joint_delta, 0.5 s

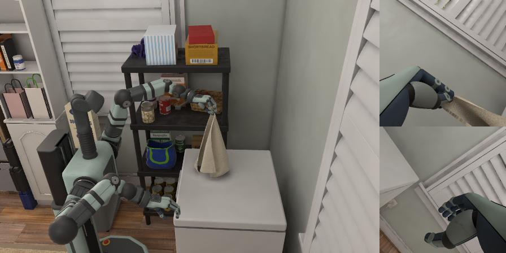R joints 155 66 62 137 72 14 -28, 459 -261 186, 38 -5 -93, 92 9 37, 44, tips 12 11 105, 17 68 105, 4 68 105, -10 68 102. L joints 162 -7 -35 81 -55 1 4, 613 201 397, 60 -20 -78, -71 32 -63, 0, tips 12 -36 105, 19 -38 104, 3 -43 106, -11 -38 102. Torso joints 585. Camera 641 -1144 1127, -9 85 -51, 100 9 -3

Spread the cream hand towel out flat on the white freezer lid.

R500501500500500500500499t500500500i500500500m500499500r500500500 L433470568595473596416500t504479490i497509495m501509495r500499500
